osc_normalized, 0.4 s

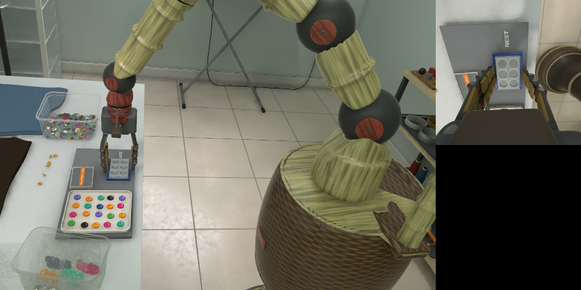R 562 -289 780, 0 -1 -100, -100 5 0, 62. Base. Camera 559 649 1527, -24 -79 -57, -97 19 14

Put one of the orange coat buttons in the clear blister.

[0.003, 0.008, 0.051, 0.000, 0.000, 0.000, 0.06, 0.000, 0.000, 0.000]
